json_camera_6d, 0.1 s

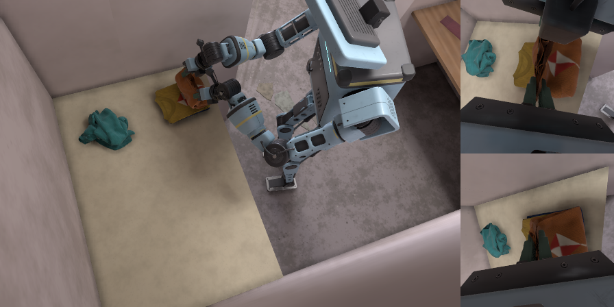R -192 -341 1742, -60 24 77, 74 -20 64, 8. L -139 -245 1714, -65 1 76, 74 -21 64, 7. Base. Camera 1670, 11 -36 -93
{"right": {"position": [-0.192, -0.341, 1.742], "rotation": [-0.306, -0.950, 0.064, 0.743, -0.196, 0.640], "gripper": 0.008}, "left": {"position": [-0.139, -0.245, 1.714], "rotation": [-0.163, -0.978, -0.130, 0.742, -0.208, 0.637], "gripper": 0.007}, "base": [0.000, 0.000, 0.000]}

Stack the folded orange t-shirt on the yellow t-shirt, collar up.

{"right": {"position": [-0.197, -0.338, 1.744], "rotation": [-0.315, -0.947, 0.067, 0.750, -0.205, 0.629], "gripper": 0.006}, "left": {"position": [-0.144, -0.241, 1.717], "rotation": [-0.173, -0.976, -0.130, 0.748, -0.216, 0.627], "gripper": 0.006}, "base": [0.000, 0.000, 0.000]}
